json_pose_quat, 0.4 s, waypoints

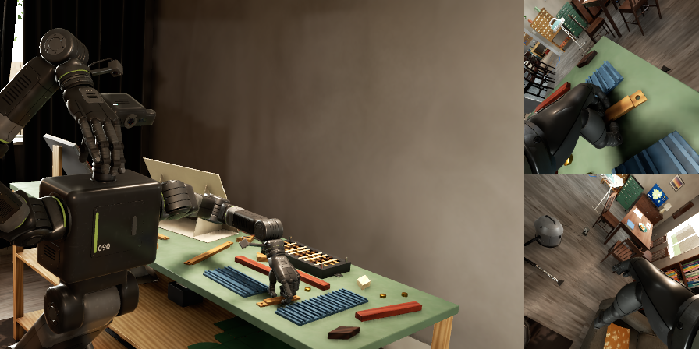R 421 -273 1362, 0 0 -100, 100 0 0, 96, tips 15 -12 123, 21 106 124, 4 106 125, -13 107 122, -28 104 102. L 302 429 858, 0 0 -100, -97 23 0, 19, tips 17 -23 106, 17 -70 108, 6 -43 74, -10 -40 66, -21 -39 60. Base. Camera 1371 -877 1572, -66 73 -19, 73 68 7
{"right": {"position": [0.421, -0.273, 1.362], "rotation": [0.001, -0.707, -0.707, 0.000], "gripper": 0.096, "thumb": [0.015, -0.012, 0.123], "index": [0.021, 0.106, 0.124], "middle": [0.004, 0.106, 0.125], "ring": [-0.013, 0.107, 0.122], "little": [-0.028, 0.104, 0.102]}, "left": {"position": [0.302, 0.429, 0.858], "rotation": [0.000, 0.621, -0.784, 0.000], "gripper": 0.019, "thumb": [0.017, -0.023, 0.106], "index": [0.017, -0.070, 0.108], "middle": [0.006, -0.043, 0.074], "ring": [-0.010, -0.040, 0.066], "little": [-0.021, -0.039, 0.060]}, "base": [0.000, 0.000, 0.000]}

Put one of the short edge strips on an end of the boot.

{"right": {"position": [0.421, -0.272, 1.362]}, "left": {"position": [0.302, 0.428, 0.858], "gripper": 0.010, "thumb": [0.018, -0.027, 0.106], "index": [0.018, -0.062, 0.108], "ring": [-0.010, -0.040, 0.067]}}
